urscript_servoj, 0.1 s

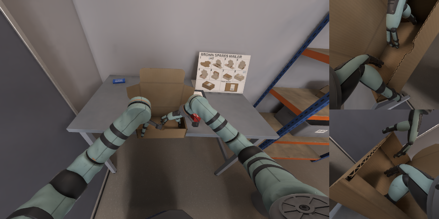R joints 37 44 -14 102 96 -91 -10, 528 -213 12, 13 -3 -99, 39 92 3, 81, tips 14 -7 102, 18 89 104, 4 90 105. L joints 64 3 -37 90 62 -126 74, 515 -68 50, -7 17 -98, -90 42 13, 81, tips 13 10 103, 18 -89 104, 3 -89 106. Torso joints 190. Base. Head -18 33. Camera 177 -30 493, 68 -26 -69, -31 -95 6
servoj([0.6498, 0.7725, -0.2444, 1.7864, 1.6690, -1.5887, -0.1701]) # right
rq_move(0) # right
set_thumb([0.014, -0.007, 0.102]) # right
set_index([0.018, 0.089, 0.104]) # right
set_middle([0.004, 0.090, 0.105]) # right
servoj([1.1166, 0.0590, -0.6415, 1.5637, 1.0816, -2.2017, 1.2994]) # left
rq_move(0) # left
set_thumb([0.013, 0.010, 0.103]) # left
set_index([0.018, -0.089, 0.104]) # left
set_middle([0.003, -0.089, 0.106]) # left
set_torso([0.190])
set_base([0.000, 0.000, 0.0000])
set_head([-0.3212, 0.5730])

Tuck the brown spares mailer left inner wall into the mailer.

servoj([0.6517, 0.7669, -0.2539, 1.7725, 1.6651, -1.5921, -0.1761]) # right
set_thumb([0.015, -0.006, 0.102]) # right
set_index([0.018, 0.090, 0.104]) # right
set_middle([0.005, 0.093, 0.105]) # right
servoj([1.1262, 0.0567, -0.6463, 1.5484, 1.0918, -2.2126, 1.3103]) # left
set_thumb([0.013, 0.011, 0.103]) # left
set_index([0.017, -0.089, 0.105]) # left
set_middle([0.002, -0.088, 0.105]) # left
set_base([0.000, 0.000, 0.0005])
set_head([-0.3195, 0.5730])
